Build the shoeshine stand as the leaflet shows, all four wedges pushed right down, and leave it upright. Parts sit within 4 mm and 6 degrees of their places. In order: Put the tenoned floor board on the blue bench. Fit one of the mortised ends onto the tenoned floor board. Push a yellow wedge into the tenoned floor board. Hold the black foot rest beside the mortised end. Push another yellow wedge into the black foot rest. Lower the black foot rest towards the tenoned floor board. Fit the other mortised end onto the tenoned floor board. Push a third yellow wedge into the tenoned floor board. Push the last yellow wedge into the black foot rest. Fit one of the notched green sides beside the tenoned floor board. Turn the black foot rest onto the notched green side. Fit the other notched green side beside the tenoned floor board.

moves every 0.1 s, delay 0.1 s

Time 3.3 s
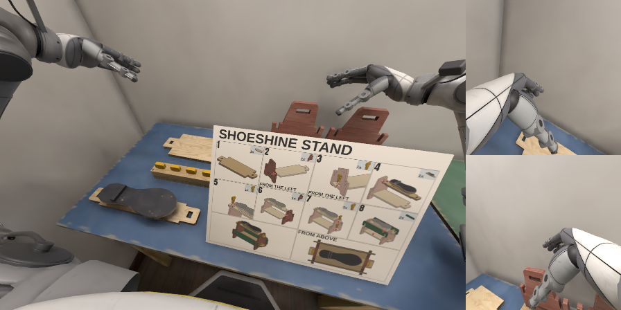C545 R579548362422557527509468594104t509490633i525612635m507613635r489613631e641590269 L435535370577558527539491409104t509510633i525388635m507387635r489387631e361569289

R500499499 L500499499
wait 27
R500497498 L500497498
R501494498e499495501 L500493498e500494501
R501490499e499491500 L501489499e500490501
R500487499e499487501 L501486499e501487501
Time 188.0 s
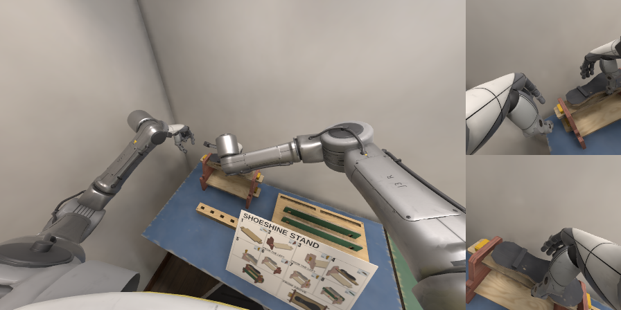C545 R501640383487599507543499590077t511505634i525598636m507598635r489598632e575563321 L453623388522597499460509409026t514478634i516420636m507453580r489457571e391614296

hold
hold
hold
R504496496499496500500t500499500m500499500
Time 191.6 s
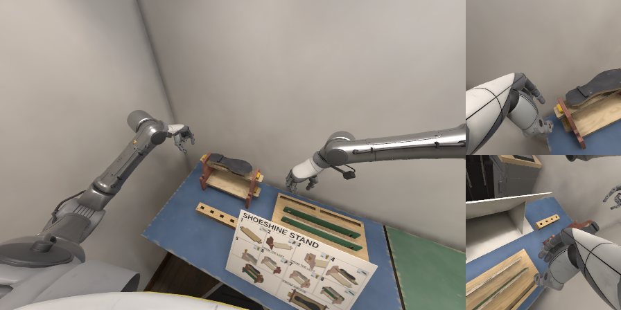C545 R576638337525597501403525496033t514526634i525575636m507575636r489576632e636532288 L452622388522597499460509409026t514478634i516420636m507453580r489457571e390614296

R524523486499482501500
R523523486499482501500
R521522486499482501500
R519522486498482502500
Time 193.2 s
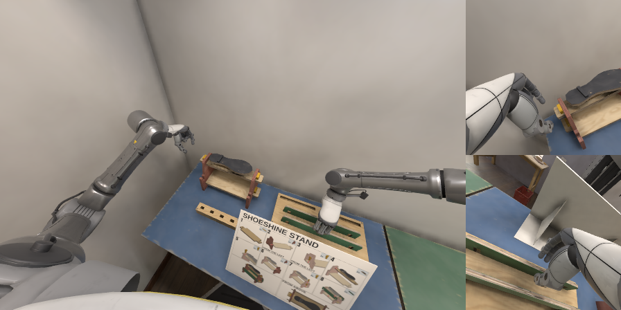C545 R602674315502600503449504414033t514526634i525575636m507575636r489576632e640560284 L452623388522597499460509409026t514479634i516420636m507453580r489457571e390614296

R506510492498491501500
R503505495499495501500
hold
hold
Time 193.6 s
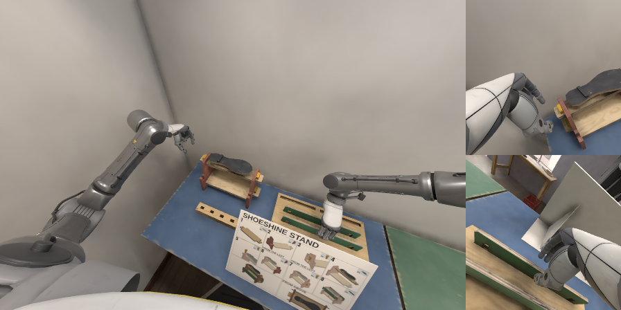C545 R604677312500600500460500409033t514526634i525575636m507575636r489576632e639563285 L452622388522597499460509409026t514478634i516420636m507453580r489457571e390614296

hold
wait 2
R499500500
hold
hold
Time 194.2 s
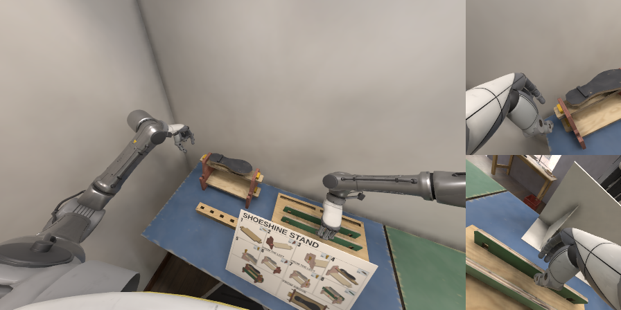C545 R604677313500600500459500409033t514526634i525575636m507575636r489576632e639564286 L452622388522597499460509409026t514478634i516420636m507453580r489457571e390614296

hold
R500505498
R500512498
R500516499
R500518499
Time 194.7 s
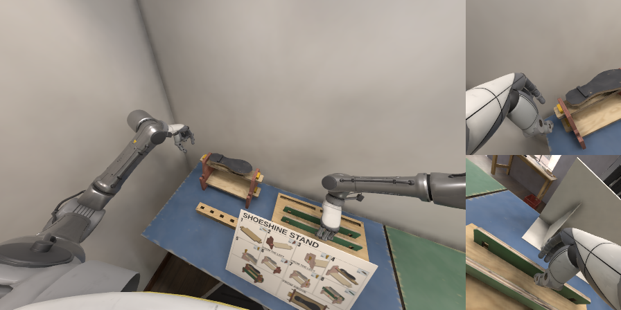C545 R604680313500600500459500409033t514526634i525575636m507575636r489576632e638566286 L452622388522597499460509409026t514479634i516420636m507453580r489457571e390614296

R500517499
R500516499
R500513499
R500511499e492508506
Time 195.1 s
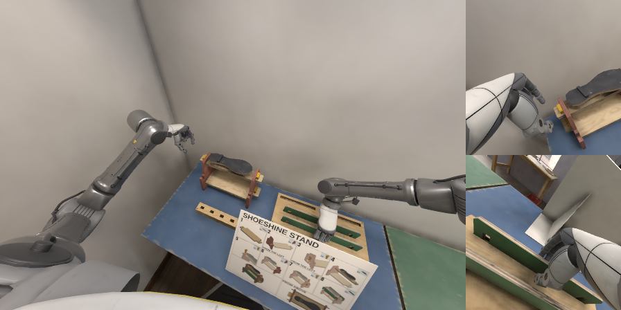C545 R604688313500600500459500409033t514526634i525575636m507575636r489576632e636572287 L452622388522597499460509409026t514478634i516420636m507453580r489457571e390614296

Re494504505
R500501499
hold
hold
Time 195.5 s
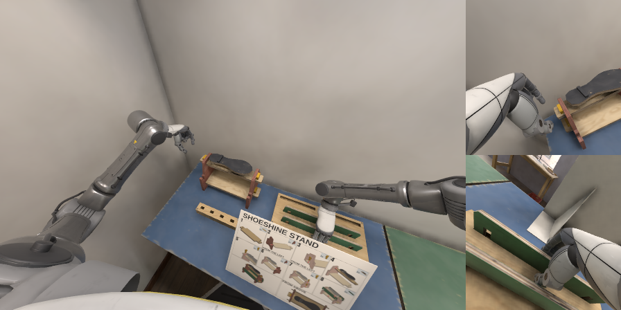C545 R604691313500600500459500409033t514526634i525575636m507575636r489576632e634574288 L452623388522597499460509409026t514479634i516420636m507453580r489457571e391614296

hold
Rt501503500i500495500m500496500r500496500
Rt501505500i500494500m500495500r500494500
Ri500493500m500494500
Rt501504500i500493500m500494500r500494500
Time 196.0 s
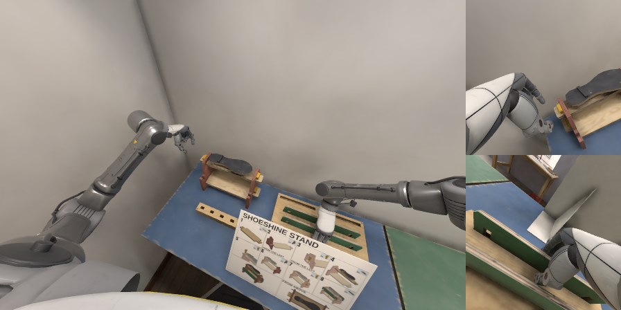C545 R604691313500600500459500409027t515528634i525572636m507572636r489573632e634574288 L452623388522597499460509409026t514479634i516420636m507453580r489457571e390614296

Rt501504500i500493500m500494500r500494500
Rt501504500i500493500m500494500r500494500
Rt501504500i500493499m500494499r500494500
Rt501504500i500493499m500494499r500494500
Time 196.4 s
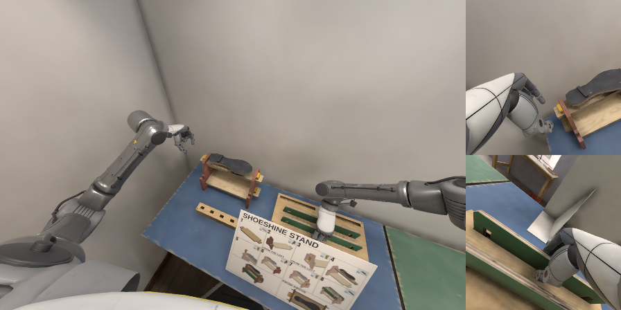C545 R604691313500600500459500409015t516533634i525563636m507565636r489566632e634574288 L452623388522597499460509409026t514479634i516420636m507453580r489457571e390614296

Rt501504500i500494500m500495500r500494500
Rt501504500i499500500m500496500r500494500
Rt500501500i499498499m500501500r500494500
Rt501510497i498493497m500498499r500497499
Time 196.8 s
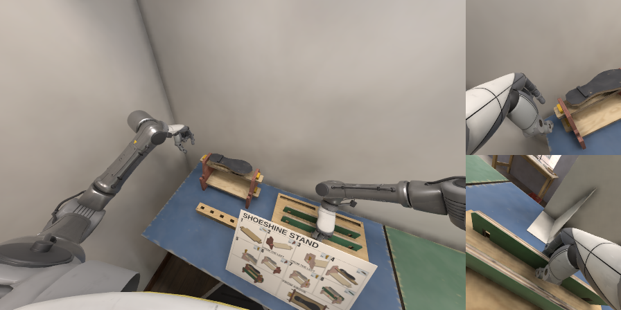C545 R604691313500600500459500409007t516536635i526559637m507559636r489559632e634574288 L452623388522597499460509409026t514479634i516420636m507453580r489457571e391614296

Rt502519493i498488495m499496497r500495498 L500499499
Rt503525490i497485494m499494497r500494497
Rt502524491r500495498
Rt502524491m500494498r500494498
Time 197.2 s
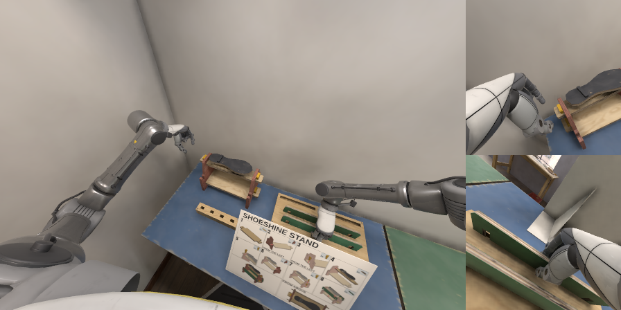C545 R604691313500600500460500409004t516538634i525558635m506559635r489558632e634574288 L452623388522597499460509409026t514478634i516420636m507453580r489457571e390614296

Rt502524491
Rt502524491
Rt502524490r500494497
Rt502524490
Rt502524490
Rt501524491
Rt501524491
Rt501524491
Rt501524491
Rt501524491
R500496500t501524491
R500488500t501524491
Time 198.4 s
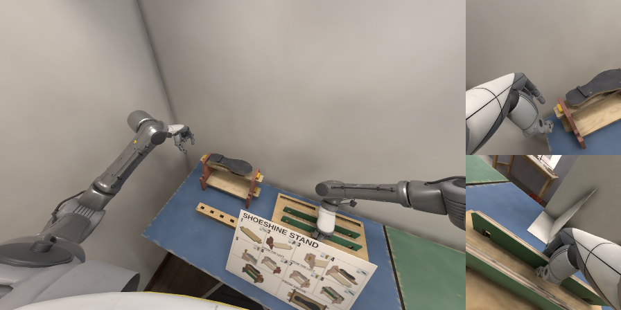C545 R604691313500600500460500408004t516538634i524557636m506558635r489558632e634574288 L452623388522597499460509409026t514479634i516420636m507453580r489457571e390614296

R500481499t501524491
R500478499t501524491
R500478499t501524491i498487495
R500480499t500524491i498486494r500497498
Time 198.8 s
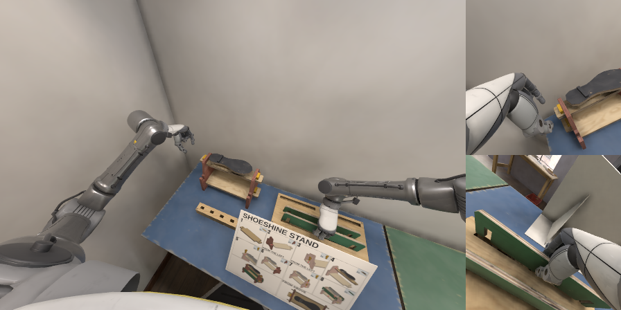C545 R604685313500600500460500408004t516538634i524558636m506558635r489556631e636569286 L452623388522597499460509409026t514479634i516420636m507453580r489457571e390614296

R500485499t500524491
Rt500523491i498485494
Rt500523491
R500499499t500524490i497486494r500497499
